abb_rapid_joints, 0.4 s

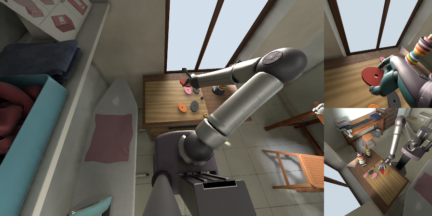R joints 51 49 45 116 43 -29 -28, 572 -86 1042, 29 32 -90, 75 -67 0, 39, tips 15 9 124, 15 82 125, 7 45 63, -10 42 56, -22 41 51. Torso joints 846. Base. Camera 6 148 1712, 46 -3 -89, -7 -100 0
MoveAbsJ [50.8,48.9,45.2,116.3,42.7,-29.4,-27.6], vmax, fine, tool0;
g_MoveTo 38.9;
Set_thumb [15.1,9.2,124.4];
Set_index [14.6,81.7,125.5];
Set_middle [6.5,44.7,62.8];
Set_ring [-10.3,42.0,56.3];
Set_little [-21.8,41.5,51.2];
Set_torso [846.3];
Set_base [0.0,0.0,0.0];

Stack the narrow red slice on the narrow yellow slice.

MoveAbsJ [73.3,41.5,46.4,111.7,32.0,8.4,-44.5], vmax, fine, tool0;
g_MoveTo 23.8;
Set_thumb [15.8,28.3,122.3];
Set_index [16.3,63.6,123.3];
Set_middle [6.5,44.7,62.7];
Set_ring [-10.0,41.8,56.4];
Set_little [-21.2,41.1,51.5];
Set_base [0.0,-0.1,0.0];
